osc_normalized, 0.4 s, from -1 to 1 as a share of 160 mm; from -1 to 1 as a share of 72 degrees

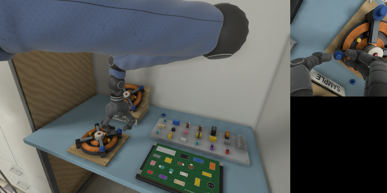R 595 -220 55, 0 1 -100, -73 68 1, 34, tips 0 -30 158, 15 27 160, -15 27 160. Base. Camera 87 -697 583, 76 48 -44, 54 -84 1

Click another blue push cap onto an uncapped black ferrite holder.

[0.002, 0.000, 0.049, 0.000, 0.000, 0.000, 0.56, 0.000, 0.000, 0.000, 0.000, 0.000, 0.000, 0.000, 0.000, 0.000, 0.000, 0.000, 0.000]
